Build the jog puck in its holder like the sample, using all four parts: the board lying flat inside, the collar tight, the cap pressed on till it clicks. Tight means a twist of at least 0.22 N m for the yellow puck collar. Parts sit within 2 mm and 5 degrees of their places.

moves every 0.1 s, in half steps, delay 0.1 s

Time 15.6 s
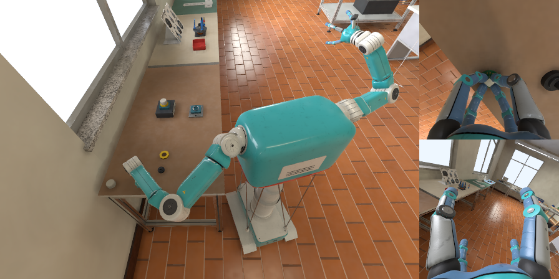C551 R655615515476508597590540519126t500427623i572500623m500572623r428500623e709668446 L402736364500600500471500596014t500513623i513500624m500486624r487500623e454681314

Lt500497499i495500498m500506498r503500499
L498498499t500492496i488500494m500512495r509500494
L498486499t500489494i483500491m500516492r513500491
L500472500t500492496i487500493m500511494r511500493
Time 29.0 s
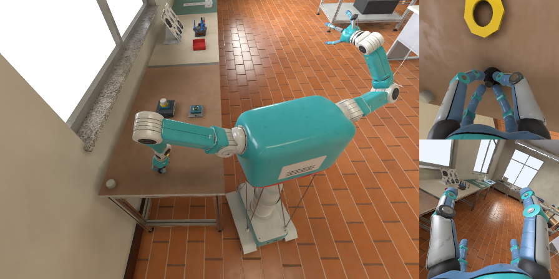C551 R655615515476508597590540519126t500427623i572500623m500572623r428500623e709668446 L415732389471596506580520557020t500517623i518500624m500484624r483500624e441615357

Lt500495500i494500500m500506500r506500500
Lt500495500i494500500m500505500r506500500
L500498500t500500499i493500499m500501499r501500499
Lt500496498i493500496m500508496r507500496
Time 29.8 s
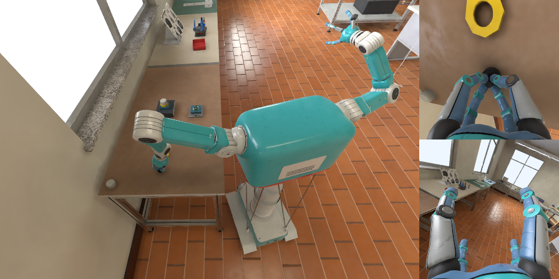C551 R655615515476508597590540519126t500427623i572500623m500572623r428500623e709668446 L415730389471595506580521557009t500511623i511500623m500489623r489500623e442614357

L501454498
L501458498
L500470500
L500484500
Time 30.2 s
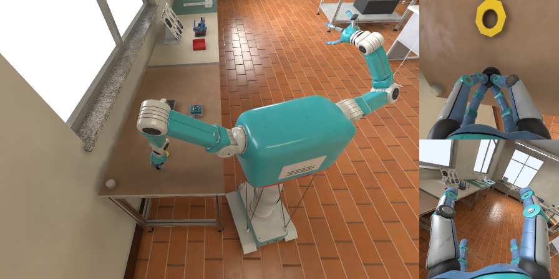C551 R655615515476508597590540519126t500427623i572500623m500572623r428500623e709668446 L416722389471595506580521557009t500511623i511500623m500489623r489500623e448606359

hold
hold
hold
L505490516500504500500
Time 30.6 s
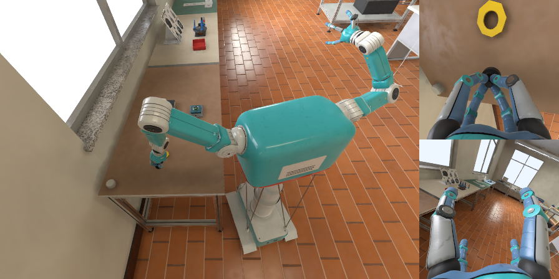C551 R655615515476508597590540519126t500427623i572500623m500572623r428500623e709668446 L416721389471596506580521557009t500511623i511500623m500489623r489500623e449604360

L515482538500510500500
L526474565500518500500
L534470588501526498500e492510491
L540472602503530499500e478526485
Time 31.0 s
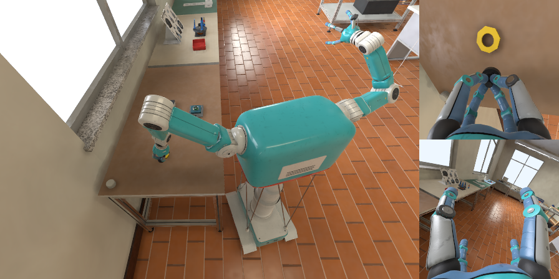C551 R655615515476508597590540519126t500427623i572500623m500572623r428500623e709668446 L420717400472596509585521549009t500511623i511500623m500489623r489500623e450603362

L542476609503530499500
L543482612502530501500
L543488612502532501500
L538490602502528501500
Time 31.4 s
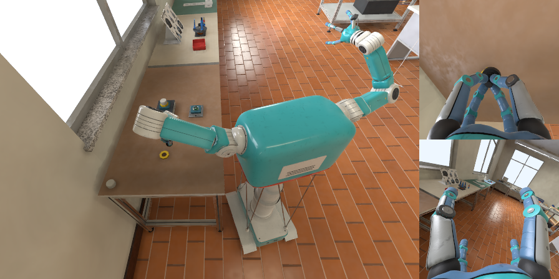C551 R655615515476508597590540519126t500427623i572500623m500572623r428500623e709668446 L429712424475596516594520528009t500511623i511500623m500489623r489500623e443611361

L531490589503524499500
L530490585504524501500e440670519
L534490592504526501500e459664552
Re500498500 L541490605501528503500t500491495i488500494m499513493r514500493e479636588
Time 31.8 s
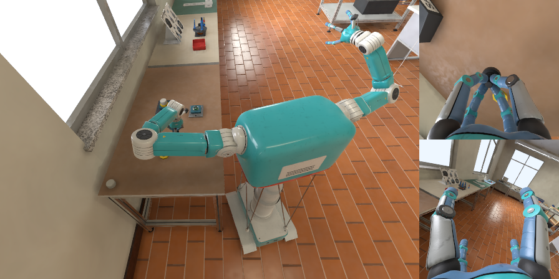C551 R655615515476508597590540519126t500427623i572500623m500572623r428500623e709668446 L436711445479595523598520509009t500511623i511500623m500489623r489500623e429642363

L542492607501528503500m499513493
L545490610501530503500m499513493
L545490612503532505500m499513493r514500492
L543490612503532505500m499513493
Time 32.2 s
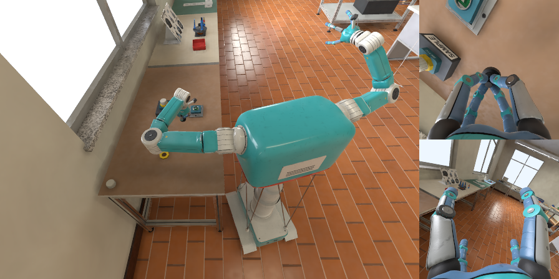C551 R655615515476508597590540519126t500427623i572500623m500572623r428500623e709668446 L446709469483595527597521487009t500511623i512500623m500489623r489500623e427666385

L545492612499532502500m499513493
L544498610496530501500t500490495i487500493m499514492r515500492
L539506604490528499500t500489494i485500492m499516491r516500491
L534512592486524498500m499516491r517500490
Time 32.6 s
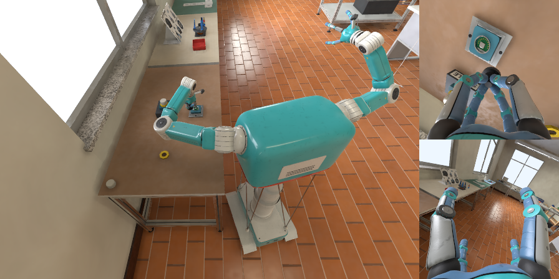C551 R655615515476508597590540519126t500427623i572500623m500572623r428500623e709668446 L455709494488595528591522464009t500511623i512500623m500489623r489500623e435672409

L527512569486518498500m499516491
L517508545490512497500m499516491
L507502519496506499500m499516491
Lm499516491
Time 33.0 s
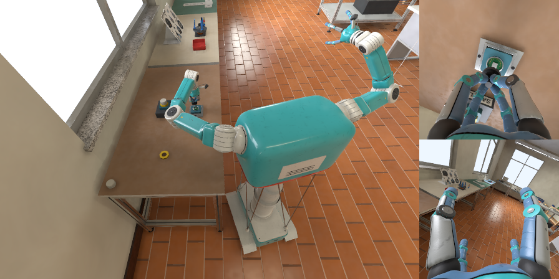C551 R655615515476508597590540519126t500427623i572500623m500572623r428500623e709668446 L461711507493598520586516451009t500511623i511500623m500489623r489500623e446671426

L501498498m499516491
Lm499516491
L501502498m499516491
L501514498498500499500m499516491
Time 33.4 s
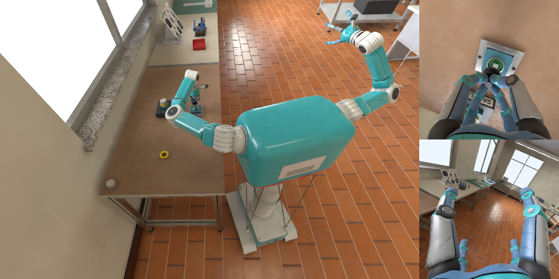C551 R655615515476508597590540519126t500427623i572500623m500572623r428500623e709668446 L461712507493598520586516451009t500511623i511500623m500489623r489500623e447671427

L501528498m498516491
L503534499498500499500m498516491
L501532498t500488493m498516491
L501528498m498516491
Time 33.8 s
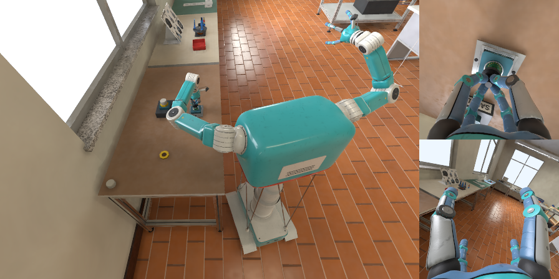C551 R655615515476508597590540519126t500427623i572500623m500572623r428500623e709668446 L461718507494598519586515450009t500511623i511500623m500489623r489500623e447673427

L501522498m498516491
L501510498m498516491
L501500498m498516491
Lm498516491
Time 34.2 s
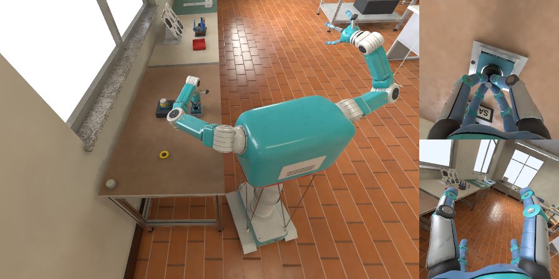C551 R655615515476508597590540519126t500427623i572500623m500572623r428500623e709668446 L461722507494598519586515451008t500511623i511500623m500489623r489500623e448676427

Lm498516491
Lm498516491
L501498498i485501492m498516491
L501500498i485501492m498516491
L501502498i485501492m498516491
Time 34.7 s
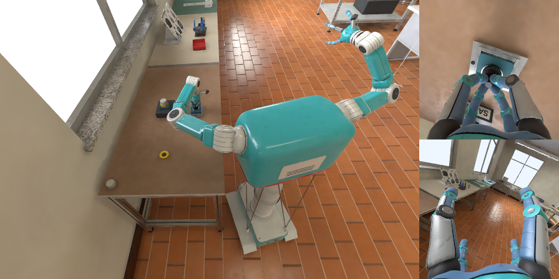C551 R655615515476508597590540519126t500427623i572500623m500572623r428500623e709668446 L461722507494598519586515451008t500511623i511500623m500489623r489500623e448676427

L501504498i485501492m498516491
L500504500i485501492m498516491r517501490
L500504500i485501492m498516491r517501490
L501504498i485501492m498516491r517501490
